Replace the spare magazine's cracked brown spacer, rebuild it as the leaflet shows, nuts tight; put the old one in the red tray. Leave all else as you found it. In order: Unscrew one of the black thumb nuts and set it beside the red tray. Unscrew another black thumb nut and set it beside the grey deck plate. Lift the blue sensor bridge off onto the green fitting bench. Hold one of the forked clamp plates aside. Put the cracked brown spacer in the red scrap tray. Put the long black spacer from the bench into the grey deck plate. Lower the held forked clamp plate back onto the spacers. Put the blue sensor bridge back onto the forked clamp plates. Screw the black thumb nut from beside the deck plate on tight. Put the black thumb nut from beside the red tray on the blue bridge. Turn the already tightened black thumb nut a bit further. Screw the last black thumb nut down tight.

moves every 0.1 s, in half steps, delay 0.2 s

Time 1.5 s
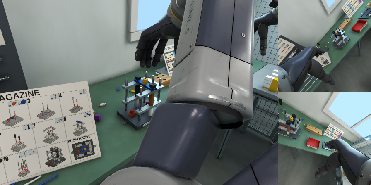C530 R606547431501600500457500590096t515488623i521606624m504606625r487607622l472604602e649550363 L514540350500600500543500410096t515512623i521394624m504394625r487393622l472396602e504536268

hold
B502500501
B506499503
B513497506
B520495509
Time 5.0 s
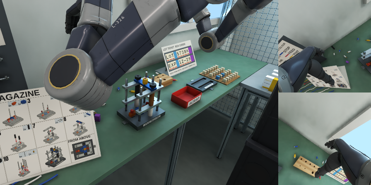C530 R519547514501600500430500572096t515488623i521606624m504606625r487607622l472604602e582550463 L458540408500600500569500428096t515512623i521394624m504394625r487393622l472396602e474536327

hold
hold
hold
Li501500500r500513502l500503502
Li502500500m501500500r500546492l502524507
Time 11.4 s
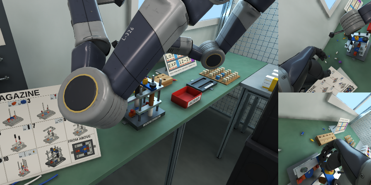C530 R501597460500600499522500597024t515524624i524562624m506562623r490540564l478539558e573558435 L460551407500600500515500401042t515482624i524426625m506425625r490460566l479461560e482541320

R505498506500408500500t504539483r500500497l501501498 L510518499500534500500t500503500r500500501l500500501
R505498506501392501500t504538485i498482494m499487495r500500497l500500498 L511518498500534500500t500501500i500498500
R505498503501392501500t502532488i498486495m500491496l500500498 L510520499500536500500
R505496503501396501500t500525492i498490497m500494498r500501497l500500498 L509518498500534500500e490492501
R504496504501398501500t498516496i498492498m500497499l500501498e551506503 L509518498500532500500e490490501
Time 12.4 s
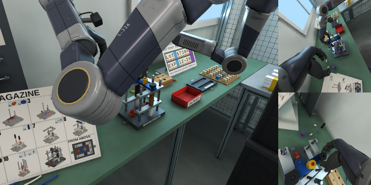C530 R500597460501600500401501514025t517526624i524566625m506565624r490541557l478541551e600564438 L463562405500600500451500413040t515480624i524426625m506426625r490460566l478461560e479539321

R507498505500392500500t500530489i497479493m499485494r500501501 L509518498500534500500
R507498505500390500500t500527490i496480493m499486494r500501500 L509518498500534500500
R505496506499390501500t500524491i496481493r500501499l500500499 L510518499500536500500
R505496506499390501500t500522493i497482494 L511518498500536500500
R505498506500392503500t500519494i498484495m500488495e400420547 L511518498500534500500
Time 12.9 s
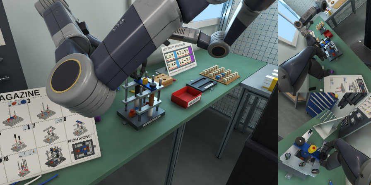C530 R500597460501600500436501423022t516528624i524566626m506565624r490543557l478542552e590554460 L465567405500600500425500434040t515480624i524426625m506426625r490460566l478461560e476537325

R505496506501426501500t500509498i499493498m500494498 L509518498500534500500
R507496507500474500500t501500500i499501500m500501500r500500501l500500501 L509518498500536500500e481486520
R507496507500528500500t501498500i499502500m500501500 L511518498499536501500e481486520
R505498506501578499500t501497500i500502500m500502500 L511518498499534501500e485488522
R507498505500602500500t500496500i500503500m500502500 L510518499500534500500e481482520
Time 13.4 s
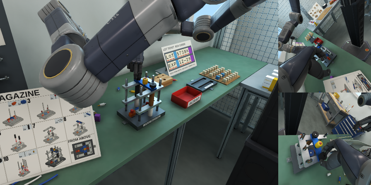C530 R500597460500600500491500400026t515527624i524568626m506568625r490543557l478542551e572540470 L466573404500600500407500463040t515480624i524426625m506426625r490460566l478461560e472535330

R505498503500608500500t500495500i500504499m500503499r500498502l500500501 L510518499500536500500e474472518
R501498501500610500500t499496500i499503499m500502499r500498504l501498505 L507518496500534500500e478476520
R499498501500610500500i499502499m501502500r500500504 L504518496500532500500e481478520
R500498500500608500500m501501500r500499505l501499503 L506514497500526500500e483478518
R501498499500604500500i500499500m501499501r500499505l500500502 L504508499500518500500e487482512
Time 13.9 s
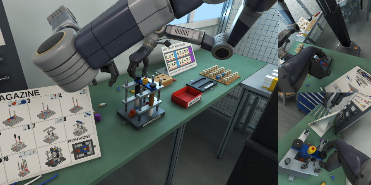C530 R501597461501600500413500451036t516522624i524574625m506573624r490541560l478540555e594556459 L468578403500600500400500496040t515480624i524426625m506426625r490460566l478461560e467530335

R501498499501602501500m500499500e507526415 L504504499e491488508
R503500497501602499500l500500502e491518424 L504502499501502501500
R504502496500602497500e477506451
R503502497501604499500l501500501e463500477 L501498499500500500500
R501502499501604499500
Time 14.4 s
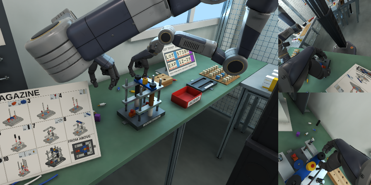C530 R501597461500600499412501547037t515521624i523573625m506573625r490540566l478540558e600564437 L469580403500600500400500508040t515480624i524426625m506426625r490460566l478461560e464526337

R501500499500606497500
R501500499500608497500t500504500i500496500m500496500l500499501
R501498499501608499500t500499500
R502496496501588499500i500496500m500496500
R500498497500544497500t503501500i500501500m500501500
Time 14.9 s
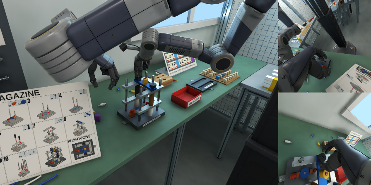C530 R501597461499600500493500600036t513520624i523571625m506571625r490540566l479539559e584562437 L468580403500600500400500508040t515480624i524426625m506426625r490460566l478461560e464526337

R501498499t503512499i500497499m500497499r500500499l501500499
R504498499499502499500t503526494i499490497m500491496r500500497l501501498
Rt504539487i498483495m499483494l501500497
Rt505540484i498484495m499485494r500500497l501500497
Rt504540483i498484495m499486495r500500497l501500498
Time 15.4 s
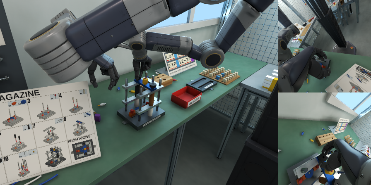C530 R500597460500600500523500597025t515524624i523564624m506564623r490540564l479539558e573558437 L468580403500600500400500508040t515480624i524426625m506426625r490460566l478461560e464526337

Rt504538484r500500497l501500498
Rt503534487i498486496m500488496r500500497l500500498 L507498505
Rt502528490i499491497m500492497r500500497l500500498
Rt501520494i499495499m500496499l500500498
Rt501515496i500497499m500498499r500501497l500501498
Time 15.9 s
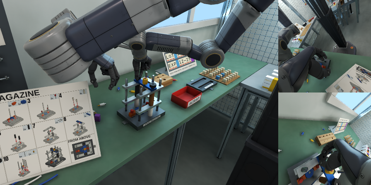C530 R500597460500600500523500597023t515525624i523562624m506562623r490540560l479539554e573558437 L469580403500600500400500508040t515480624i524426625m506426625r490460566l478461560e464526337

Rt500511498i500499500m500500501l500501498
R505500503500498500500t500507499i500501500m500502501
R504500504500466500500t500505499i500502500m500503501r499502500l500501500
R504500504500422500500m500502500l500501501
R508500503500398500500t500509498i501500500m500500499r500501501 L506498500
R508500503500390500500t500515497i500497500m500496499r500500501
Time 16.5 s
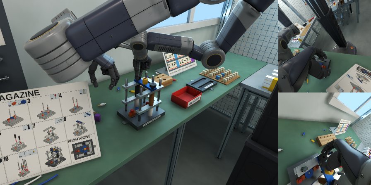C530 R500597460499600500513500599027t515523625i523564624m506564625r490541557l479540552e575559437 L469580403500600500400500508040t515480624i524426625m506426625r490460566l478461560e464526337

R504498502501402501500t500523494i499492498m500492497
R503498503501444501500t501530490i498487496m500489496r500500499
Rt500526492i498487496m500491497r500501499l500500499
Rt499523493r500501498
Rt499520494i498490497m500493498
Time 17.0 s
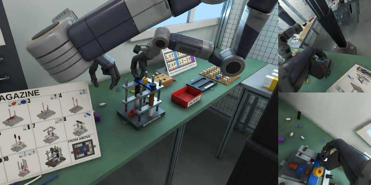C530 R501597460500600499436500576024t518526624i524565625m506563624r490542558l478541553e595564434 L469580403500600500400500508040t515480624i524426625m506426625r490460566l478461560e464526337

Rt498516496i499493499m500496499l500501499
R504498502
Ri499493498
R503500500
hold
hold
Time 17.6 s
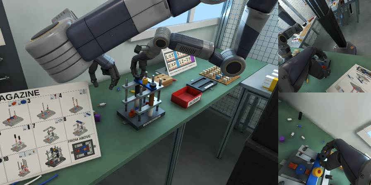C530 R501597460500600500435500576024t517525625i524565626m506563625r490543556l478542551e595564433 L469580403500600500400500508040t515480624i524426625m506426625r490460566l478461560e464526337

Rt499518495i498491497m500494497
R503500500t501530490i497485495m499489495r500500501l501499501
R501500499t502538484i497481493m499484493l501499500
R501500499500494500500t503540482i497480492m499484492r499500500
R501500499500460500500t502538484i497480493m500484493r500501499l500500499
R501500499499422501500t501531488i497483494m500487494l500501499e527502506
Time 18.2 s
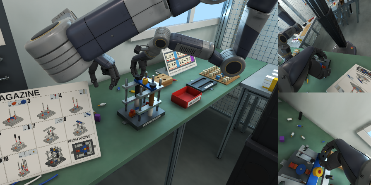C530 R500597460500600500435500576022t517526624i524564625m506563624r490543557l478541552e595564434 L469580403500600500400500508040t515480624i524426625m506426625r490460566l478461560e464526337

R501500499500408503500t501527491i497485496m500488496e523498522
R504500499501406501500i497485495m499488495
R504500499501402501500t502528490
R504500499500398500500t501526492
R504500499500396500500t501524492i497486495m500489495
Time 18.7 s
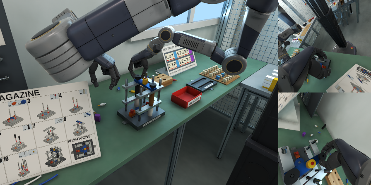C530 R500597460500600500401500511023t516526624i524565626m506564625r490544556l478542551e599564437 L469580403500600500400500508040t515480624i524426625m506426625r490460566l478461560e464526337

R504500499499394501500t501523493
R506500500499394501500t501522493i498487496m500490496
R506500500500396500500t501523493m500489496
R506500500500396500500t501526492i498484495m500487495e417432566
R506502500500394500500t501527491i497483494m500486494e409422555
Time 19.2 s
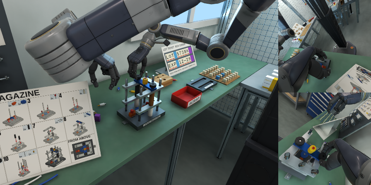C530 R500597460500600500429499429023t517527624i524565625m506564625r490544556l478542550e588556457 L469580403500600500400500508040t515480624i524426625m506426625r490460566l478461560e464526337

R506500500500422500500t502528490
R507500502501466499500t501527491
R507500502501492499500t501526491
hold
R504498502500500500500
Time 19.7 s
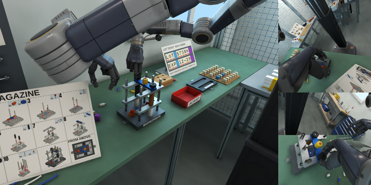C530 R500597459499600499496499400023t517527624i524565625m507564625r490544556l478542550e571542468 L469580403500600500400500508040t515480624i524426625m506426625r490460566l478461560e464526337

hold
hold
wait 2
R504500502501502499500t501515496i499491497m499492497
R505500503503512497500t500501500i500499500m500499500
R505502503502550496500t500499500i500501500m500501500
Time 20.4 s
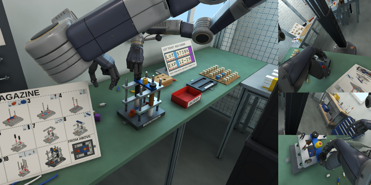C530 R500597459499600499496499400023t516527624i523565625m507564625r490544556l478542550e571542468 L469580403500600500400500508040t515480624i524426625m506426625r490460566l478461560e464526337

R507502502500588497500t500497500i499502500m501502500
R507502502500606497500t501496500i499503500m500503500
R504502502500610497500t500494500i499506500m500505500r500499502l500499501
R503500500501610499500t500496500m500505500r500498503l500499503
R501498499501608499500t499498500r500498507l501498506
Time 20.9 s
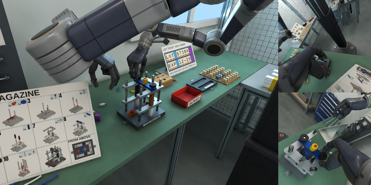C530 R501597460500600499434500425031t516523625i523570626m507569625r490544556l478542551e586553462 L469580403500600500400500508040t515480624i524426625m506426625r490460566l478461560e464526337

R500498497500606500500t499500500i501500500m500502500r500499504l501499504
R500500497500604500500
R503500497501602499500m500499500r500500502l501498503e509514435
R503500497501600499500e493508447
R504502499501600499500e478504463
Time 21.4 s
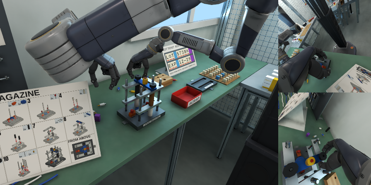C530 R500597460500600499401500516037t515520625i524573626m506573625r490541562l479540556e599564440 L469580403500600500400500508040t515480624i524426625m506426625r490460566l478461560e464526337

R503502500500602497500r500500502l500500501e459498481
R501500499500604497500l500501501
R501500499503606497500t500501500i500498500m500499500r500499502l500501501
R503500500503610497500t500505500i500494500m500495500
R501498499500610497500
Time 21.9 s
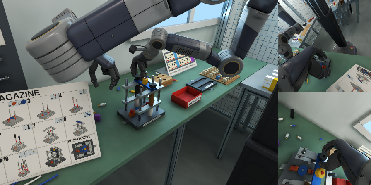C530 R500598460500600498457501590037t515521625i524573626m507572625r490541565l479539559e592564432 L469580403500600500400500508040t515480624i524426625m506426625r490460566l478461560e464526337

R502496496500580497500t500505500m500495500
R502494496501536499500t502506499i499497499m500498499
Rt503516496i499493498m499495498r500500497l500500498
Rt504525492i498489496m499491496
Rt503519495i499493498m500494498l501500497
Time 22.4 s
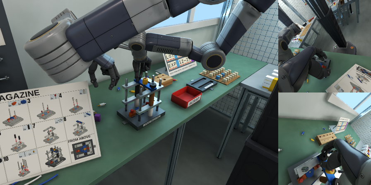C530 R500598459500600499523501597027t514524625i524566625m507566625r490540566l479539559e573558433 L469580403500600500400500508040t515480624i524426625m506426625r490460566l478461560e464526337

R503498503500472500500t503520495i499491498m500493498r500500497
R503496503500426500500t503519495m500494498l501501498
R503496503501398501500t502518495m500495499r500500497l500500498
R501498501501390501500t501515496i499494498m500497499r500500497l500500498
R503496500501392501500t500511498i499496499m500499500l500500498
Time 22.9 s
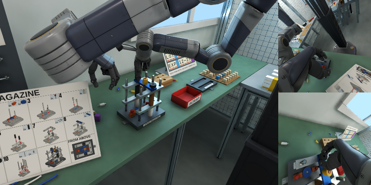C530 R501598459500600499487501599023t515526624i524564625m506563624r490540561l479540556e579561433 L469580403500600500400500508040t515480624i524426625m506426625r490460566l478461560e464526337

R503496500500396503500t500508498i499497499m500501500r500501497l500501498
R501496499501400504500t499504499i500497499m500501500e541504509
R501496499501400504500t498503499i500498499r499502499e525498534
R501494499500398503500i500497499r499501501l500500501e508492554
R503496500500398503500t499506499i499495499m500498500
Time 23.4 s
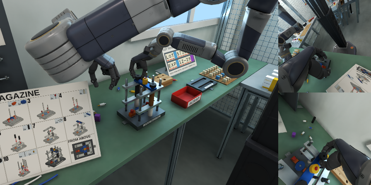C530 R500598459501600499410501544025t515526624i524566625m506566625r491541558l479540553e598565432 L469580403500600500400500508040t515480624i524426625m506426625r490460566l478461560e464526337

R503498500500396503500t500511498i499493499m500496499
R503498497501392501500t501513497i499490498m500494498r500501499l500501499e463468590
R503498497500390500500t501512497i499491498m500495498r500501498l500501498
R504498499499388501500t501509498i499493498m500496499
R506498497499388501500t501506499i499494499m500497499r500501498
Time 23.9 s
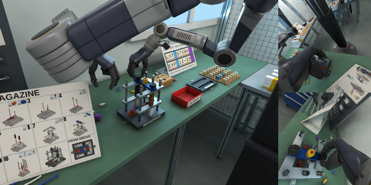C530 R500598460500600501414501449023t514528624i524566626m506565625r490542558l478541553e595561450 L469580403500600500400500508040t515480624i524426625m506426625r490460566l478461560e464526337

R506498497500390500500t500504499i499495499m500498499r500500499e407424562
R506498497500400500500t500502499i500496499m500499499r500500501
R506498500497444500500t500501500i500499500m500499500r500500501
R506498500499496499500t501500500i500501500m500501500
R507498499501548499500t500498500i500503500m500502500
